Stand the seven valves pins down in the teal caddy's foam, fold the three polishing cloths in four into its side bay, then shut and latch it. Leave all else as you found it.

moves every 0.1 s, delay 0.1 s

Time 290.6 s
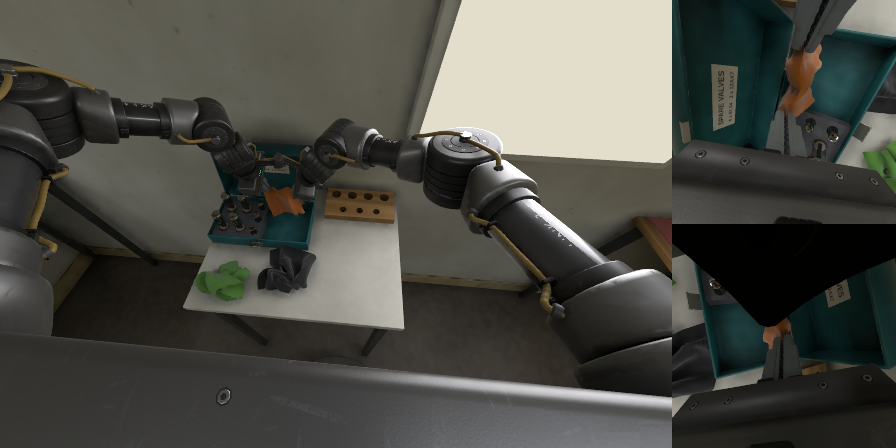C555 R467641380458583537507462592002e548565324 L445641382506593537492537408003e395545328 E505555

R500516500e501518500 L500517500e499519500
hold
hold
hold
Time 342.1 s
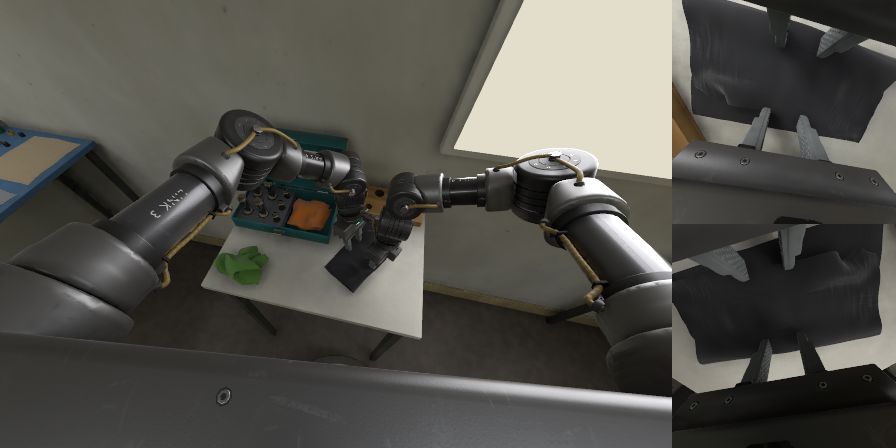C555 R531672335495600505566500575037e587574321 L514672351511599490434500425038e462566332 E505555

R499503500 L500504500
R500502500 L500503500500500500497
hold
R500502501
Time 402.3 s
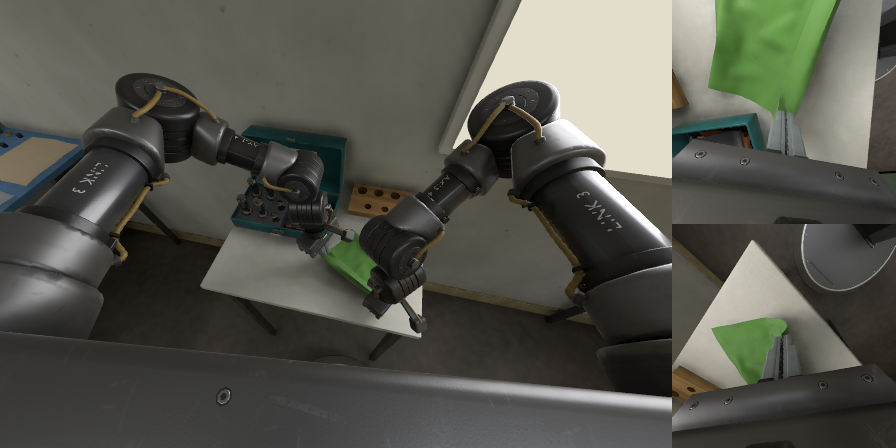C555 R529656300503599512431511428002e562552327 L492656335512599504442510419001e432555337 E505555

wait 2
R499500499 L498500498
R498501498 L496501496
R496501496 L494501494501500500500
R495502495 L493501493
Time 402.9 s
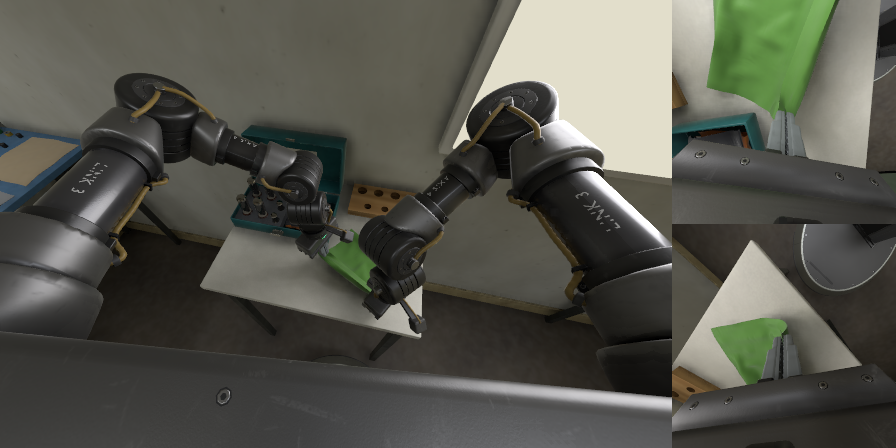C555 R528656300503599512431511428002e562553327 L491656334512599504442510419001e431555337 E505555

R495502494501500499500 L492502492501500499500
R495502494 L492502492
R495502494501500499500 L492502492501500499500
R495502495501500499500 L492502491
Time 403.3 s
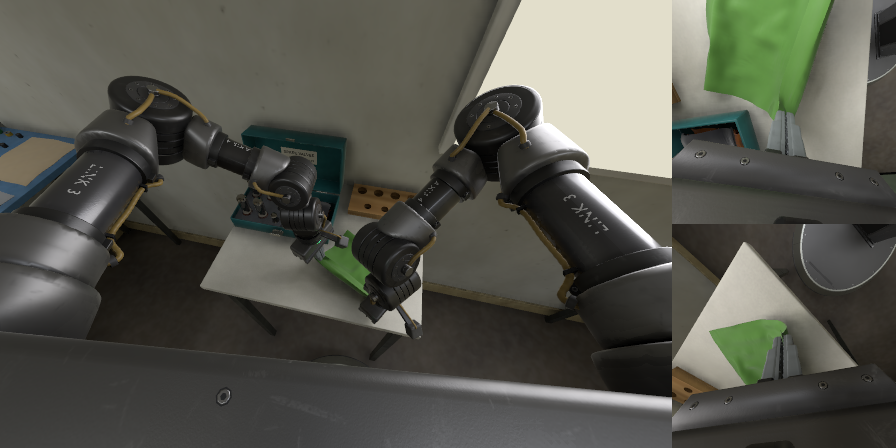C555 R526657298504599513431512428002e557554327 L488657331513599505442512419001e428556337 E505555

R496502495 L492502492
R496501495 L493502493
R497501496 L494502494501501499500
R497501497501500499500 L496501496
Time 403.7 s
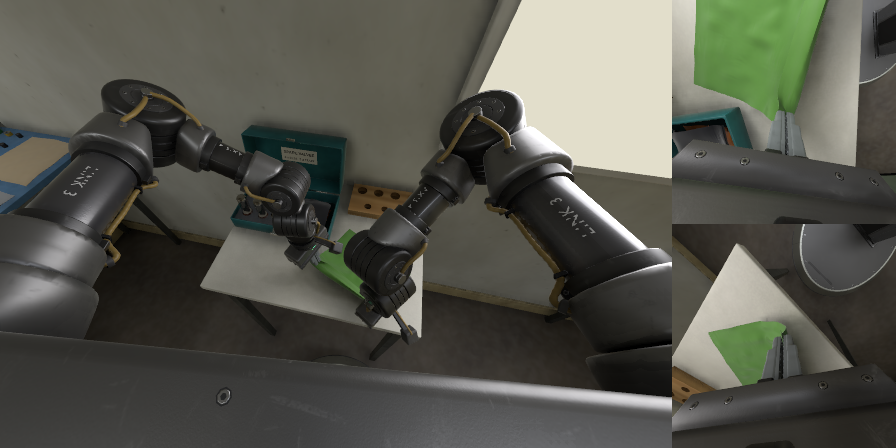C555 R525658296505599514431513429002e553555326 L485658328513599506442513419001e425557336 E505555

L497500498
L499500499
R501500500500501500500
R501500500
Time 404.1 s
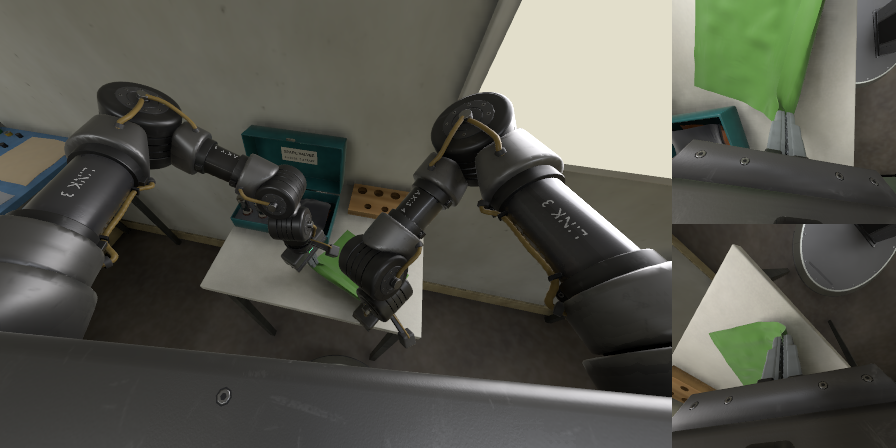C555 R524658295505599514431514429002e550556326 L484658327514599507442514420001e424557336 E505555

hold
hold
R502498503499499501500 L502497503499499501500
R504495506498499502500 L504495507498499502500
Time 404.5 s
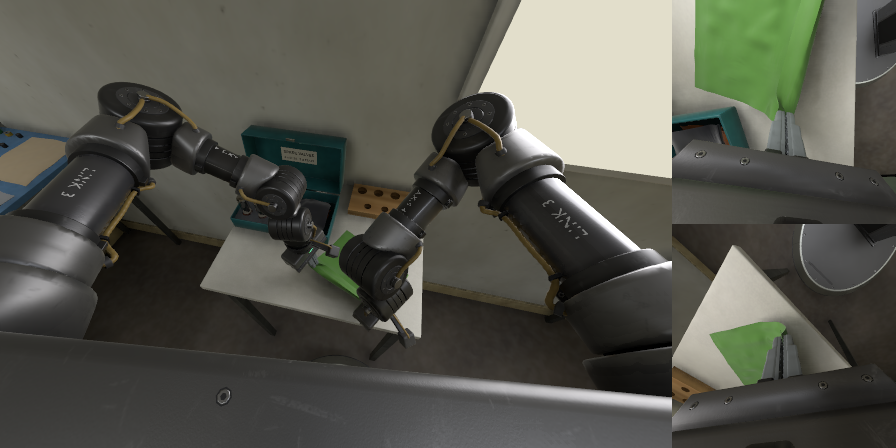C555 R524658295505599514431514429002e550556326 L484658327514599507442514420001e424557336 E505555

R507493508497498503500e528490504 L507493510497499503500
R508493509496498504500e533489503 L509493511496500504500
R508492510496498504500 L510492512496500504500
R508492511495498504500 L509492513496499504500
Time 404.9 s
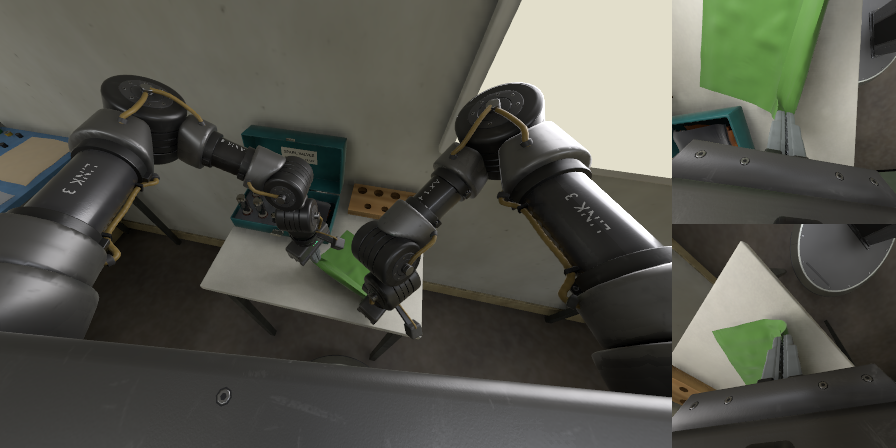C555 R526656298502599511432509427002e560552327 L486656330511599503442509419001e428555337 E505555

R508494511495498504500 L509494513496499504500
R509496512496498504500 L509496513496499504500
R509498512496499504500 L510498512497500504500e522494501
R510500511496499504500 L510500512497500504500
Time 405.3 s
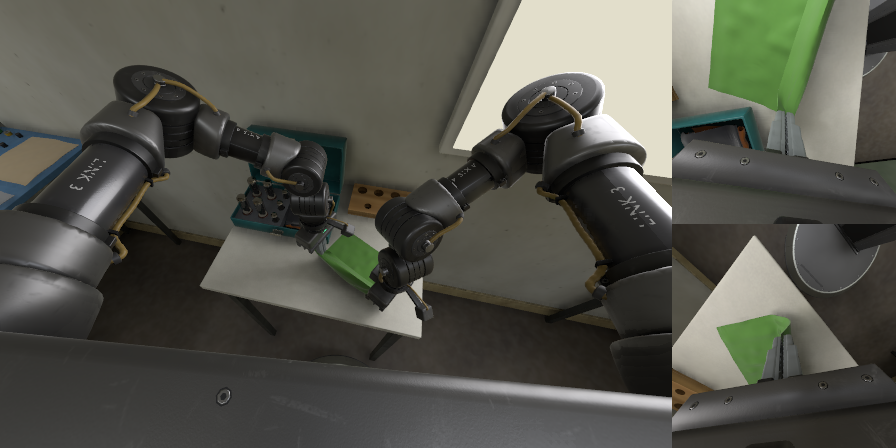C555 R529653302496600505434501425002e575550327 L490653335505600497443501418001e434552337 E505555

R510502511496500504500 L510501512496500504500
R511503511496500503500 L510502512496500504500
R511503512496500503500 L510503512496500504500
R511503512496500503500 L510504511497500503500
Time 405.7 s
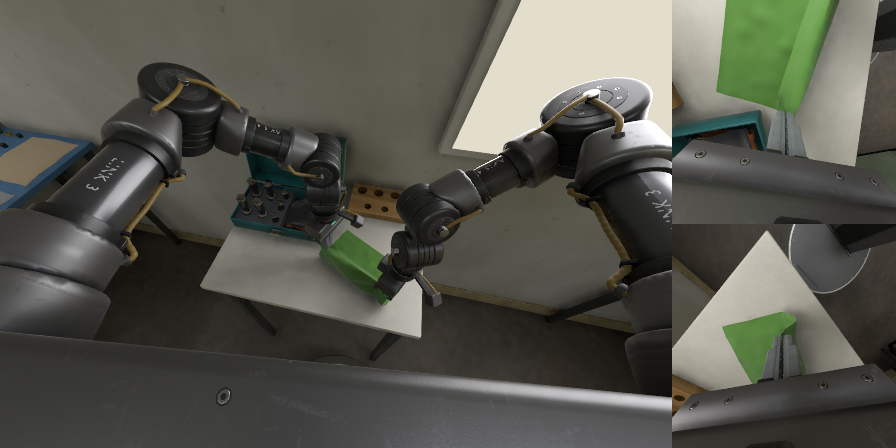C555 R533654307491600499434494425002e587551325 L494654340500600492443493418001e443552337 E505555

R510504511497500503500 L510505511497500502500
R509505509498500502500 L509504510
R508505509 L508505509499500501500
R507506508 L507506508
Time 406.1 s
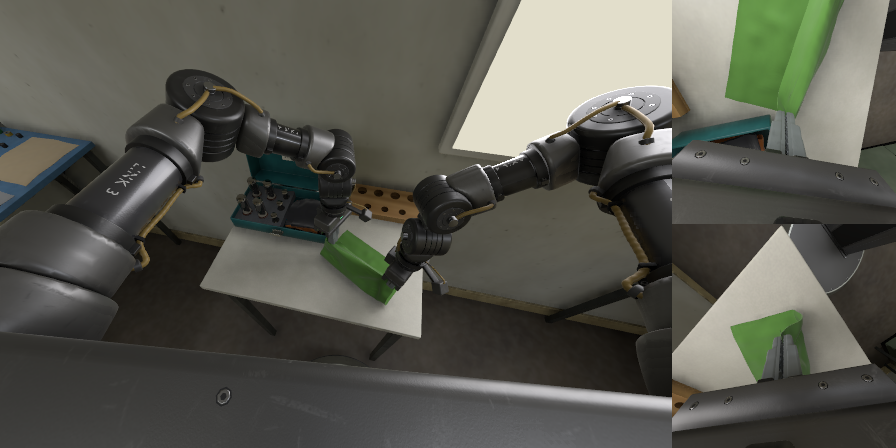C555 R537655311488599495435488425002e595552322 L498656344497599488443488418001e450553336 E505555

R507507508 L506508508
R507509507 L506509508
R507509507 L506510508
R506510506 L506510506
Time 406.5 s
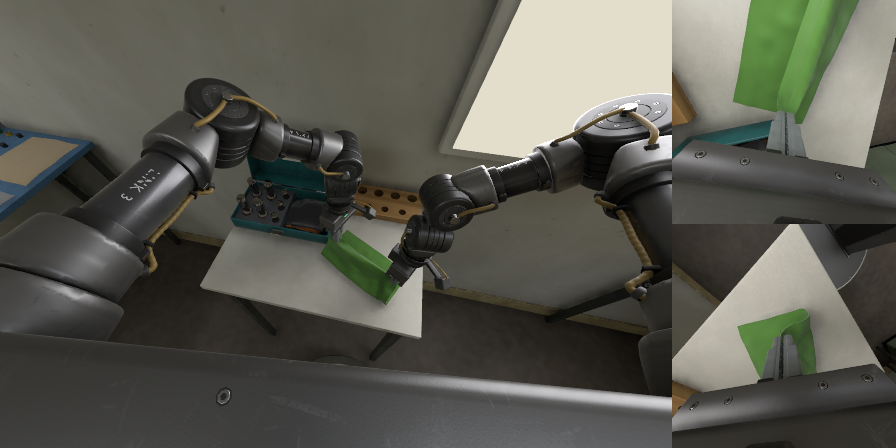C555 R540658314487599495435488425002e598554321 L501658347497599487444488418001e455556335 E505555

R505510506 L505510505
R504511505 L504510505
R503510504500500499500 L503511504501500500500
R503511503501500498500 L503511504502500499500
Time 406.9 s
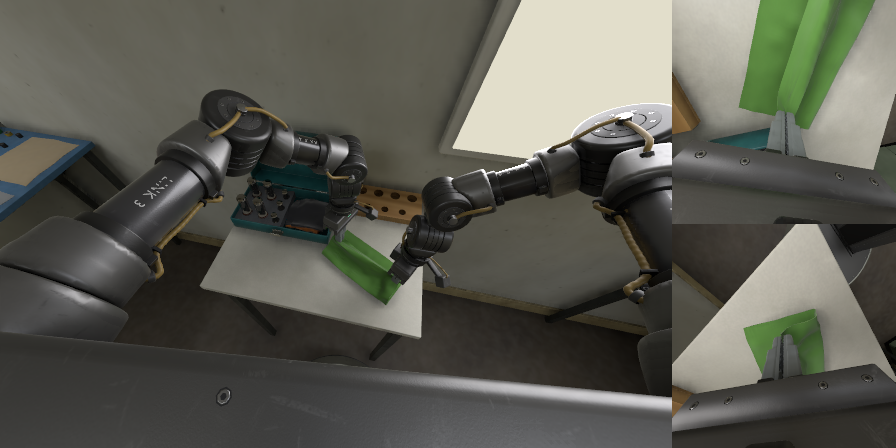C555 R542662317488599495435488425002e600556321 L503662350497599487444488418001e459560334 E505555

R503511503501500497500 L503511504503500499500
R503511503502500497500 L503511504504500499500
R502510503502500496500e494511501 L502511502504500498500
R502511502502500496500e494515500 L502511502504500498500
